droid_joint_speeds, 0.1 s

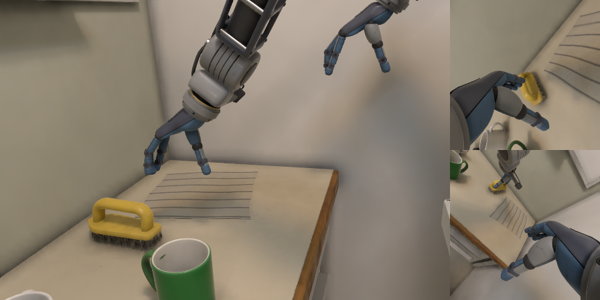R joints 44 -11 -10 137 46 40 -87, 447 -328 275, 0 0 -100, 100 0 0, 81, tips 13 -10 103, 18 89 104, 3 90 105, -11 90 102. L joints -28 38 6 98 -67 31 92, 734 -123 137, 2 7 -100, -99 -10 -3, 81, tips 13 10 103, 18 -89 104, 3 -89 105, -11 -90 102. Torso joints 571. Camera 403 418 374, 38 -87 -32, -92 -37 -9

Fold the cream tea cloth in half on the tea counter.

[0.01, -0.02, 0.01, -0.02, -0.04, 0.03, 0.05, 0.00, 0.000, 0.000, 0.000, 0.000, 0.000, 0.000, 0.000, 0.000, 0.000, 0.000, 0.000, 0.000, -0.04, 0.52, 0.29, -0.66, 0.08, 0.36, 0.13, 0.00, 0.000, 0.000, 0.000, 0.000, 0.000, 0.000, 0.000, 0.000, 0.000, 0.000, 0.000, 0.000, -0.012]
